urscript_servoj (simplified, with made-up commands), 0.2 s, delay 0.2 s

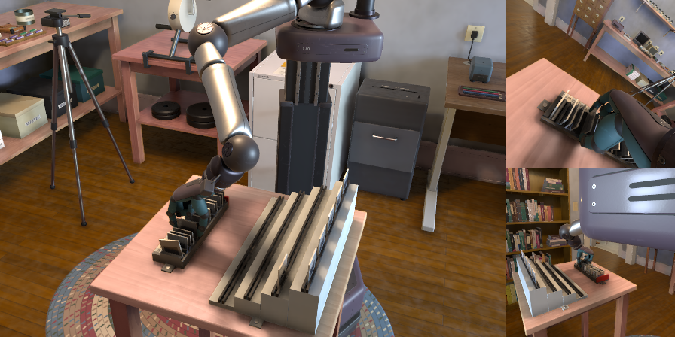R joints 58 109 71 70 45 -89 -44, 535 -308 42, 7 -5 -100, -33 -94 2, 29, tips 15 17 124, 15 77 125, 7 44 65, -10 41 58, -21 41 53. Torso joints 878. Base. Camera 1408 -150 720, -86 -1 -51, -2 100 2
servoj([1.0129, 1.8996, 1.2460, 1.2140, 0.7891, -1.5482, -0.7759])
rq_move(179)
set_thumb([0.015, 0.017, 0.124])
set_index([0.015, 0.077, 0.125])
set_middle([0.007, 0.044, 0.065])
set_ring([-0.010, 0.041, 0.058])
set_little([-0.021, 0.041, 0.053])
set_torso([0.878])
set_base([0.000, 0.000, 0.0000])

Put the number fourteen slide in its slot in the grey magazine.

servoj([1.0085, 1.9055, 1.2423, 1.2039, 0.7874, -1.5405, -0.7747])
rq_move(218)
set_thumb([0.016, 0.022, 0.124])
set_index([0.016, 0.071, 0.124])
set_ring([-0.010, 0.042, 0.058])
